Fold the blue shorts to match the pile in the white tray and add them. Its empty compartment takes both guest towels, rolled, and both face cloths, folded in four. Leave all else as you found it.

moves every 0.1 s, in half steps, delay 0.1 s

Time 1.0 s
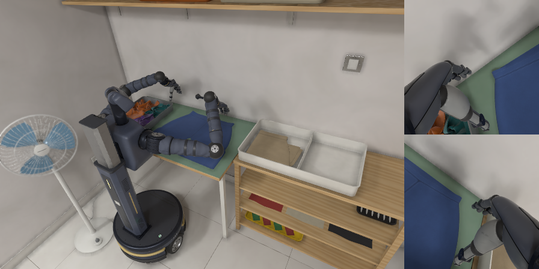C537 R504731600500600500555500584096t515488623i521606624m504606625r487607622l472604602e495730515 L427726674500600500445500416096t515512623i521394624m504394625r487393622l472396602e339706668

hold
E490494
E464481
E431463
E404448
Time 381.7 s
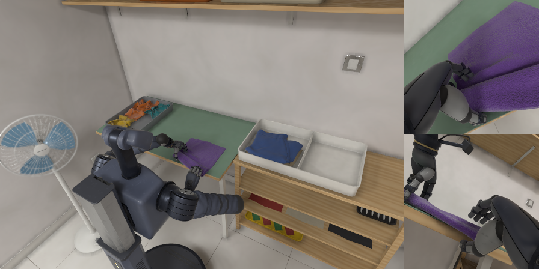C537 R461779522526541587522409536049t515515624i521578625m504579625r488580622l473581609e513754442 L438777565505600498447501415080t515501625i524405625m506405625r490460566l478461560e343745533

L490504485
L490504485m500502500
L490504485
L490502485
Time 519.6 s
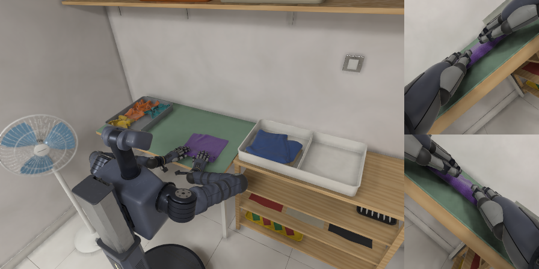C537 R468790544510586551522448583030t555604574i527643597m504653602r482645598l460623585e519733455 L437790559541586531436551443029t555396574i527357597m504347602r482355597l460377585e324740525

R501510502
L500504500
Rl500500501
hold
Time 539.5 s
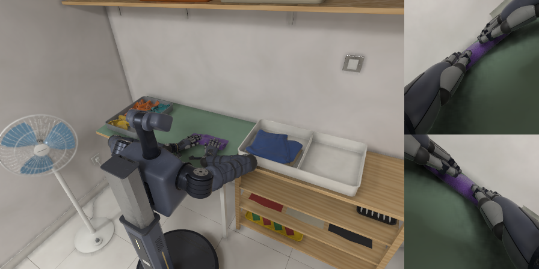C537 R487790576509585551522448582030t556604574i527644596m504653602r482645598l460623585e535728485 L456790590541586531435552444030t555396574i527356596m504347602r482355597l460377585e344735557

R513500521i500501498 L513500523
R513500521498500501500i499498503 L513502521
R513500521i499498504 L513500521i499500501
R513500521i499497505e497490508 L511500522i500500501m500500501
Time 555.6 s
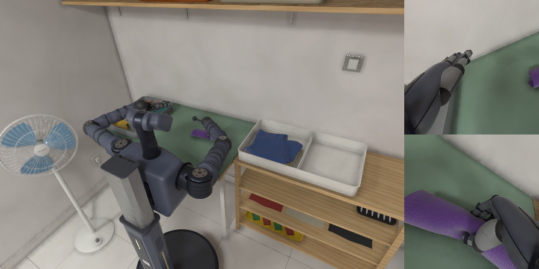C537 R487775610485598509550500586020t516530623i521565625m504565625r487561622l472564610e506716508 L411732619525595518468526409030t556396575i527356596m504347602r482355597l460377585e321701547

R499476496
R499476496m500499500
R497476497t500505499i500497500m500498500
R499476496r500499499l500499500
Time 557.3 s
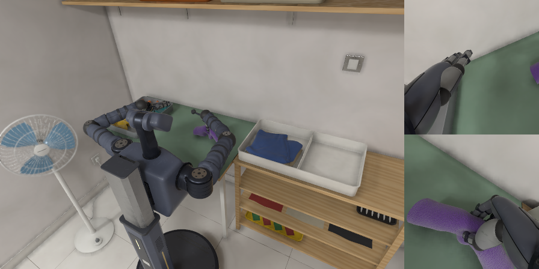C537 R487762608485598509550500586016t516532624i521563625m504562625r487558622l472560610e511709507 L411732619525595518468526409030t556396575i527356596m504347602r482355597l460377585e321701547

Rl500499500
Rt500504499
Rt500503500i500497500m500499500r501498499
R499502498t499502500i500498500
R500506500t499502500
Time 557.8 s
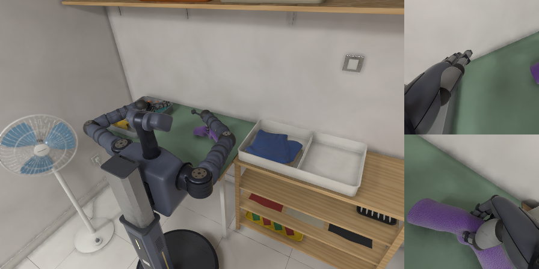C537 R487762608485598509550500586016t516532624i521563625m504562625r487558622l472559610e511709507 L411732619525595518468526409030t556396575i527356596m504347602r482355597l460377585e321701547

R500512500500502500500i500497499r500498500l500498500
R500518500
R500520500m500498500
R501520502t500503499i500498500
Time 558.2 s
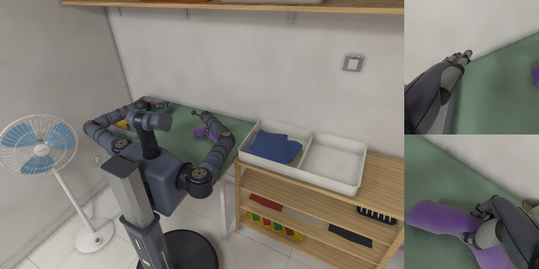C537 R487765608485598509551500586017t515530625i521563625m504562625r488557622l472558610e510710507 L411732619525595518468526409030t556396575i527356596m504347602r482355597l460377585e321701547

R501520502
R501522502
R500522500
R500520500
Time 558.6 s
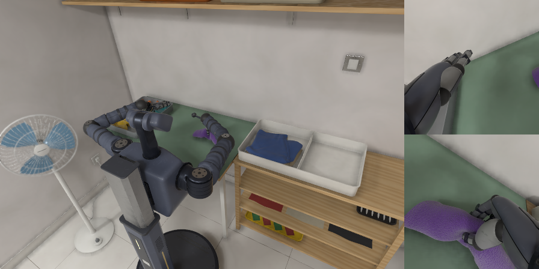C537 R487770609485598509551500586017t515530625i521563626m504561626r488557622l472557610e509713507 L411732619525595518468526409030t556396575i527356596m504347602r482355597l460377585e321701547

R501520502502500499500
R501522502
R500520500
R500514500
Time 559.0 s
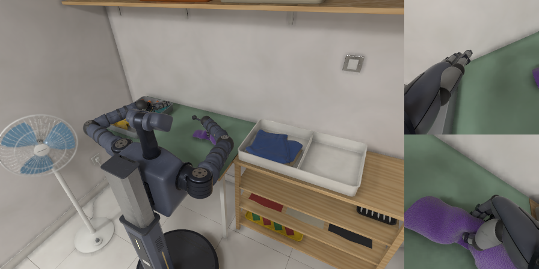C537 R487775609485598509551500586017t515530625i521563626m504561626r488557622l472557610e508716507 L411732619525595518468526409030t556396575i527356596m504347602r482355597l460377585e321701547

R500508500
hold
hold
R502502499
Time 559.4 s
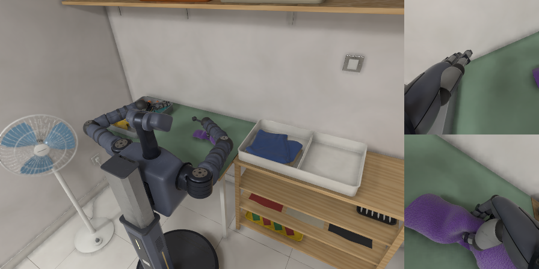C537 R487776609485598509551499586017t516531625i521563626m504561626r488557622l472557610e507716507 L411732619525595518468526409030t556396575i527356596m504347602r482355597l460377585e321701547

hold
Rt499500500i500501500m500502500r500502500l500503500
Rt499488501i500512501m500513501r499515502l498515502
Rt499476500i500524500m500526500r500528501l499529500
Rt500474500i500525499m500521500r500530499l501527499
Rt500478498m500517498l500519497
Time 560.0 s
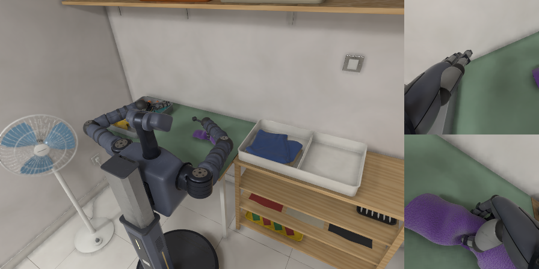C537 R487776609485598509551500586050t515515625i521580627m504580627r487577624l470579611e508717507 L411732619525595518468526409030t556396575i527356596m504347602r482355597l460377585e321701547

Rt500484498m500509499r500510498l501510497
Rt500495499m500505499l501505498
Rt500501500
Rt500504501
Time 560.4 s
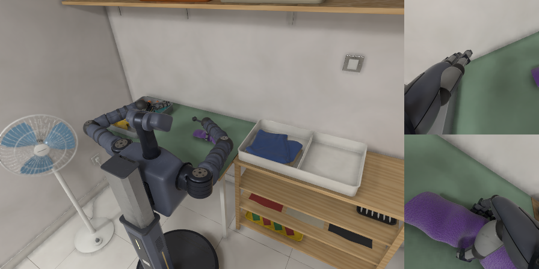C537 R487776609485598509551500586079t515498624i521591625m504592625r487592621l472593608e508717507 L411732619525595518468526409030t556396575i527356596m504347602r482355597l460377585e321701547

hold
hold
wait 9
Lt503502501i500502503m500500501
Lt519519511i498510510m500506506r501502502
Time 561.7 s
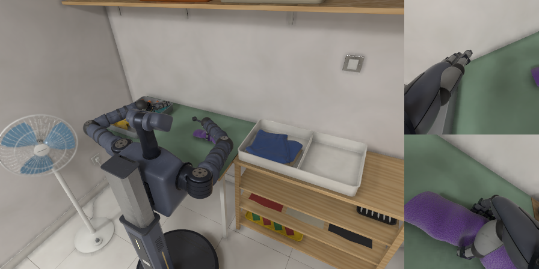C537 R487776609485598509551500586075t515501625i521591625m504592625r487592621l473592608e507717507 L411732619525595518468526409030t556396575i527356597m504347602r482355597l460377585e321701547

Lt521548530i496520519m500519516r502511511l502503504
Lt500576544i495527521m500533520r504522517l505508510
Lt456590539i496526516m500533515r504527519l510515515
Lt445571521i498519510m500525508r503519511l510515513
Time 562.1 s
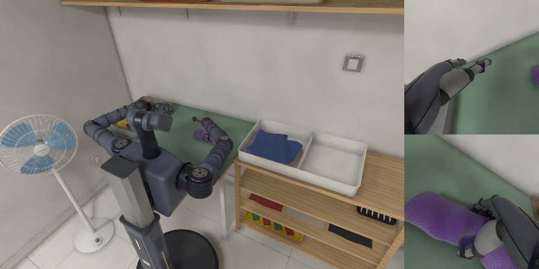C537 R487776609485598509551500586075t515501625i521591625m504592625r487592621l473592608e508717507 L411732619525595518468526409062t572454612i522381618m504373621r485371612l464382592e321701547

Lt458542504m500515503r502517507
Lt482519497
Lt491507498r500507502
R500494500t500491500i500509500m500509500r500509500l500507497 L509500501t494502499
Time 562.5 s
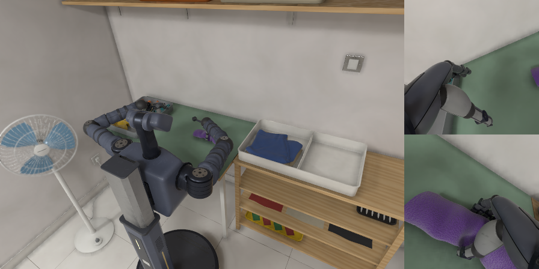C537 R487776609485598509551500586075t515501625i521591625m504592625r487592621l473592608e508717507 L411732619525595518468526409096t521511624i521394624m504393625r488392621l472398604e321701547

R500482500t500486498i500514499m500515500r500515500l499512494 L527502502497502499500
R500468500 L549506504494506500500t498500500
R501458497i500505499l499507496 L567510505492508501500
R503456497498500501500e511470500 L576514506492508501500e553492546
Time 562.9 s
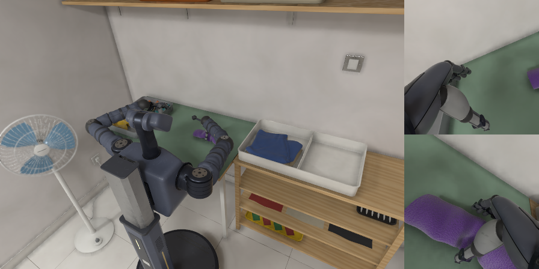C537 R487773609485598509551499586096t515490623i521605625m504605625r487605622l473600605e508715507 L416733619525596516466524409096t516512623i521394624m504393625r487393622l473399604e325701551

R503456497 L578516505493508499500e554490543
R502460495 L577516504493508499500
R503464492500502500500 L574520502492508501500
R508468488501506502500 L574522502491506504500
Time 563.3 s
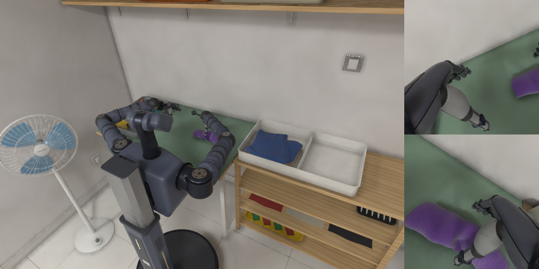C537 R487763608485599509551500586096t515488623i521606624m504606625r487607621l473601604e512708507 L435737620526596507460517410096t515512623i521394624m504393625r487393622l473399604e340699563

R517470484501510502500 L574524501491506504500
R523474478501512502500 L573528499491508504500
R528476474501512502500 L571532499491508506500
R533476469501510502500 L571536499491506506500
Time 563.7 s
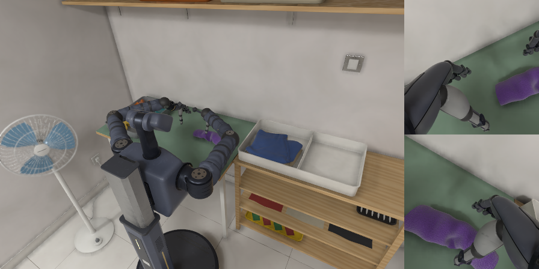C537 R491756604485598511558500582096t515488623i521606624m504606625r487607621l473601604e518705504 L451743620523597498454509412096t515512623i521394624m504393625r487393622l473399604e355700570

R538480465501510502500e546482471 L570538498489506504500
R536484466501510502500 L561534497491506504500
R526490474501508502500 L544526497494504502500
R515494483 L525518497496502501500
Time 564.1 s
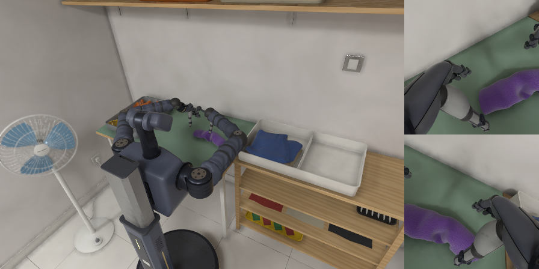C537 R498753598484598513563500578096t515488623i521606624m504606625r487607621l473601604e525703499 L464750619519598491450501413096t515512623i521394624m504393625r487393622l473399604e366702573

L508506499
L502500499
R500500500
hold
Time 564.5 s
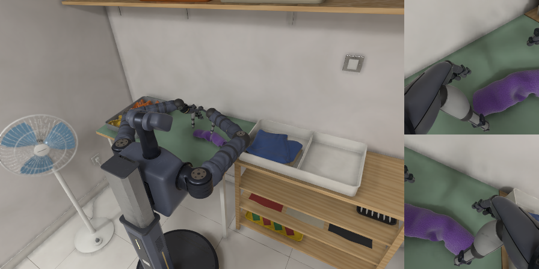C537 R500752596484598513564500577096t515488623i521606624m504606625r487607621l473601604e528702497 L467752619518598489450500414096t515512623i521394624m504393625r487393622l473399604e370703574

hold
hold
L498498501
hold
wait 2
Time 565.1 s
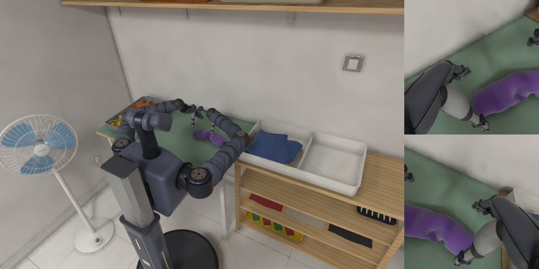C537 R500752596484598513564500577096t515488623i521606624m504606625r487607621l473601604e528703497 L467752619518598489450500414096t515512623i521394624m504393625r487393622l473399604e370703574

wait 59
R500510500500502500500t500501500i500499500m500499500r500498500l499502499 L506510498502504499500r500502500l499498499
R502522499501502497500t500501500 L512522497504506499500t500495501i500503501m500502500
R502534499503502497500t500501501 L517534500504510499500t500499500i500501500m500501500r500501500
R502542499505502496500m500499500 L520542501506514498500t500494502i500504501m500503500
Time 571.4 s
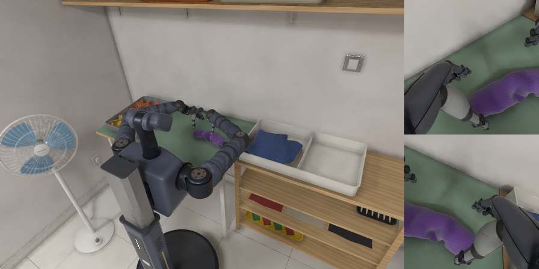C537 R500755596486598514565499576096t515489623i521604624m504606625r487605621l472603603e527704497 L468755618518598490447501415096t515509624i521396625m504394625r487395622l472398604e371704574

R502546499505502496500 L517546500507514497500t500502500i500499500m500501500e509516501
R502546499506502498500 L513548499505512496500
R499548498504502499500e496520501 L508546499503510497500
R501548497503502497500 L504548500504508499500
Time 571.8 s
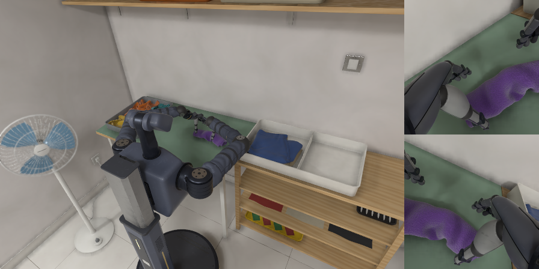C537 R501765596488598518566495575096t515489623i521605624m504605625r487605621l472603603e527709497 L472765619520598492439506421096t515510624i521395625m504396625r487395622l472398603e373708574

R499548498 L503548501
R499548498 L502548499
R500538500 L502538499
R500526500 L500526500
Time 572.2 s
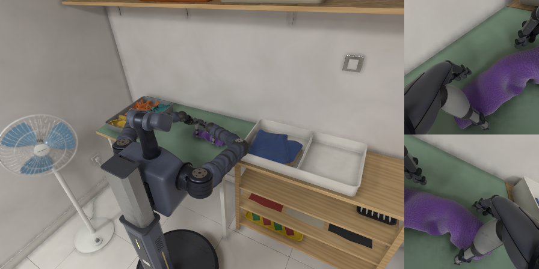C537 R501775596489598519566493574096t515489623i521605624m504605625r487605621l472603603e526714497 L473775619520598493437507423096t515511623i521395625m504396625r487395622l472398603e374713573

R499512498 L500514500
hold
hold
hold
Rt500512501i500488501m500491500r500491500l500493503 Lt500490501i500510501m500508500r500508500l500507503
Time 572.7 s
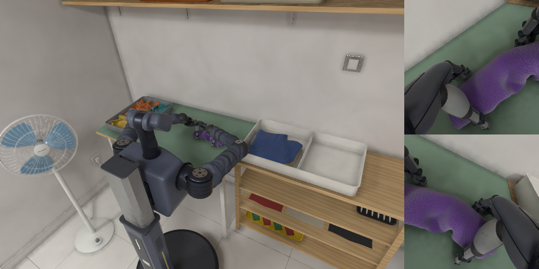C537 R501778596489598519566493574096t515489623i521605624m504605625r487605621l472603603e526716497 L473778619520598493437507423096t515511623i521395625m504396625r487395622l472398603e375715573

R500500500t500515501i500484501m500487500r500488500l501490505 Lt500486501i500514501m500512500r500512500l500510505
Rt500513500i500486500m500488500r500488500l501490505 Li500513500m500511500r500512500l500511505
Rt500511500i500488500m500488500r500488500l500488502 Li500510500m500512500r500512500l500512502
Rt500513500i500487500m500488500r500488500l500488501 Li500511500m500512500r500512500l500512501
